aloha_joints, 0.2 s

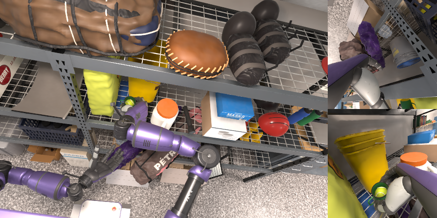R joints 106 30 -98 112 44 -93 160, 871 -133 1288, 64 37 -67, 50 -87 0, 66, tips 26 33 217, 41 125 219, 11 126 219, -17 75 98, -39 73 89. L joints 48 28 -95 130 -31 -73 -84, 617 -31 1084, 86 -31 40, -27 39 88, 168, tips 23 53 200, 37 -172 219, 7 -226 209, -26 -219 199, -56 -198 168. Torso joints 566. Camera 163 -181 2442, 52 -14 -85, 6 -98 20
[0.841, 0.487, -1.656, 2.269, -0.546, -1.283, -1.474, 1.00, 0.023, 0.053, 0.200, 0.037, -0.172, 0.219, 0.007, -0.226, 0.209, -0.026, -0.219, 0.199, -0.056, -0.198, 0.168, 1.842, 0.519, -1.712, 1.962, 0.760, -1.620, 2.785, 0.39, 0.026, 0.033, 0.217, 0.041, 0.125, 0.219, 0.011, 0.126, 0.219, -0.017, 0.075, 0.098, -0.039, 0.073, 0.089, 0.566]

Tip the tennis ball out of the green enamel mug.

[0.841, 0.487, -1.656, 2.269, -0.546, -1.283, -1.474, 1.00, 0.023, 0.053, 0.199, 0.037, -0.169, 0.219, 0.007, -0.226, 0.209, -0.026, -0.218, 0.199, -0.056, -0.198, 0.169, 1.843, 0.520, -1.710, 1.964, 0.760, -1.621, 2.786, 0.30, 0.029, 0.066, 0.210, 0.039, 0.110, 0.216, 0.010, 0.109, 0.214, -0.018, 0.076, 0.097, -0.038, 0.073, 0.089, 0.566]
